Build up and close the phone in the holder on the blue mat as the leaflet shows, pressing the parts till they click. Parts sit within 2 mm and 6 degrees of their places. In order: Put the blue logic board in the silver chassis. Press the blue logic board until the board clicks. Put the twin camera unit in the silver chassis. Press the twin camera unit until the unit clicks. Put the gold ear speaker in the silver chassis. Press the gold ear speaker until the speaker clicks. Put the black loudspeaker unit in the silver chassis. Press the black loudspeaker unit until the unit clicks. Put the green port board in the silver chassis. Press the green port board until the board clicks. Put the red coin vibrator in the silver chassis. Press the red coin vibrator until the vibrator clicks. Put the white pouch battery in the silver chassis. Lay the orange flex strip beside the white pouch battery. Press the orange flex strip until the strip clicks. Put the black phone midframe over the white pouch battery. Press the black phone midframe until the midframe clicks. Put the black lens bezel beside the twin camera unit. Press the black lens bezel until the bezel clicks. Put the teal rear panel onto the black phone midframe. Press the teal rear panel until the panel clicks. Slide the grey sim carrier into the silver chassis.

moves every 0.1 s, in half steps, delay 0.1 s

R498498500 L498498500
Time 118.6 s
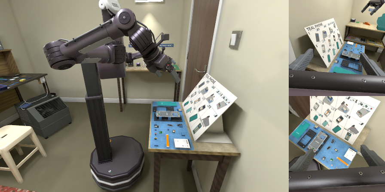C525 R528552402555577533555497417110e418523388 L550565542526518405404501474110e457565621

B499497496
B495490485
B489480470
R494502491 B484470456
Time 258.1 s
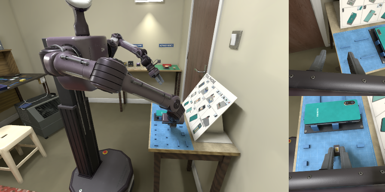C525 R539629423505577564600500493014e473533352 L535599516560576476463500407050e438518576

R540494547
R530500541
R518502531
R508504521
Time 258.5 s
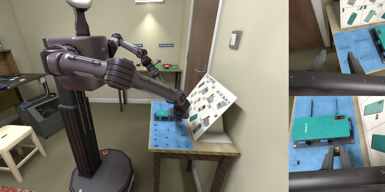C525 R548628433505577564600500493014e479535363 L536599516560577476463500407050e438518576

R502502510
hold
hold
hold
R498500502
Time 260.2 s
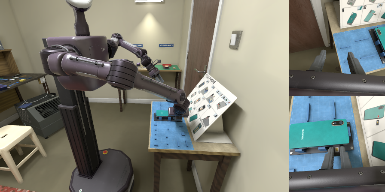C525 R549629437505577564600500492014e480537367 L536599516560576476463500407050e438518576

R498500500
R498500502
R497498505
hold
hold
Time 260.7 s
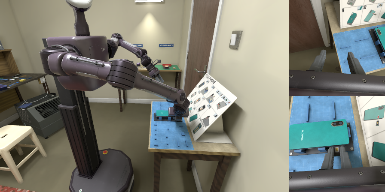C525 R549630438505577564600500492014e480537367 L536599516560576476463500407050e438518576

hold
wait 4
R497498505
R498498509500500500511
R497498507
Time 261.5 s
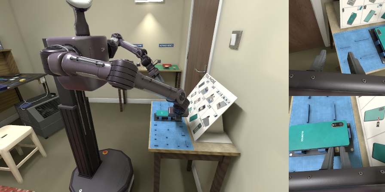C525 R549629439506577564600500492014e480537367 L536599516560576476463500407050e438518576

R496498503
hold
hold
hold
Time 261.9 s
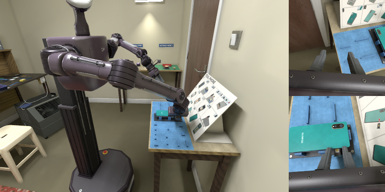C525 R549629440505577564600500492025e481537368 L536599516560576476463500407050e438518576

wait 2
R496498489
R496500480
R497504474
R495508474
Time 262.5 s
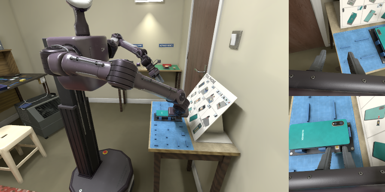C525 R549630437505577564600500492025e480537367 L536599516560576476463500407050e438518576

R496508480
R496508489
R497504494
hold
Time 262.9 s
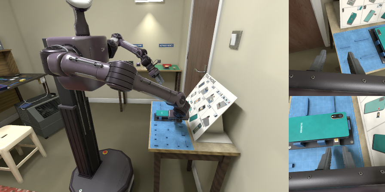C525 R548632434505577564600500492025e479538365 L536599516560576476463500407050e438518576

hold
R498498498500500500475
hold
hold
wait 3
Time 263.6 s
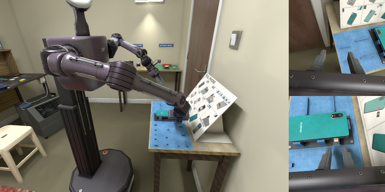C525 R548632434505577564600500492017e480538365 L536599516560576476463500407050e438518576

hold
hold
R496498501
R497498505
R498498511
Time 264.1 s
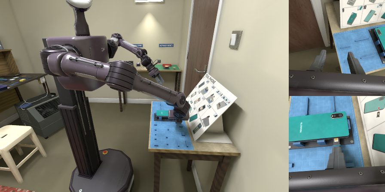C525 R548632434505577564600500492000e480538365 L536599516560576476463500407050e438518576

R499498515
R499498515
R499500516
R499502516
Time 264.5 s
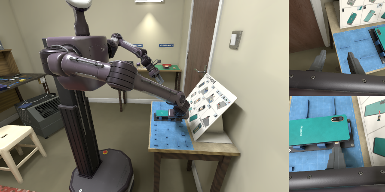C525 R548632436505577564600500492000e480538367 L535599516560576476463500407050e438518576

R497502515
R496502513
R497502507
hold
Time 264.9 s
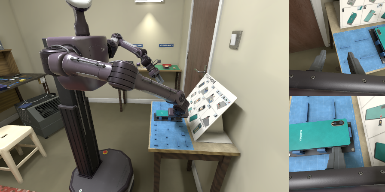C525 R549632439505577564600500492000e481539368 L535599516560576476463500407050e438518576

hold
hold
R495500493
R494496477502500500540
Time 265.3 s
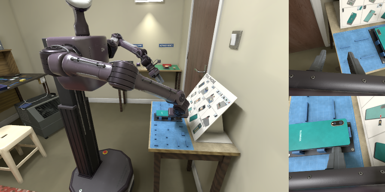C525 R549632439505577564600500492000e481539369 L535599516560576476463500407050e438518576

R496482460500502500540
R495464452500500498540
R493450452500500498540
R493446454500500500540
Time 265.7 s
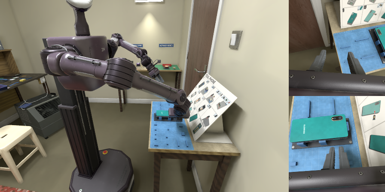C525 R548627431506577564600499492016e479535363 L536599516560576476463500407050e437518576

R494450460500500502537
R494458469
R496468476
R497478482
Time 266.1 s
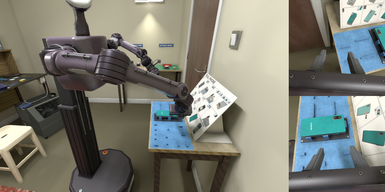C525 R547617423506577564600500491061e476528356 L536599516560576476463500407050e438518576

R496488491
hold
hold
hold
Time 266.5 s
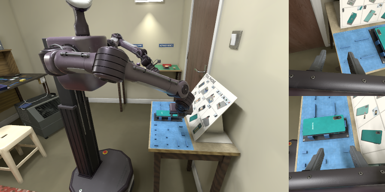C525 R547614422506577564600500491061e475526354 L536599516560576476463500407050e438518576

hold
hold
hold
hold
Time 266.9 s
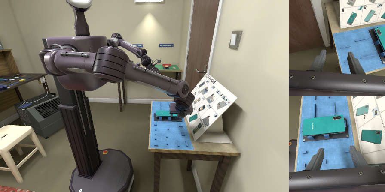C525 R547615422506577564600500491061e475526354 L536599516560576476463500407050e438518576

hold
hold
hold
hold
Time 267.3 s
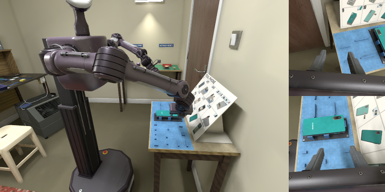C525 R547615422506577564600500491061e475526354 L536599516560576476463500407050e438518576

done
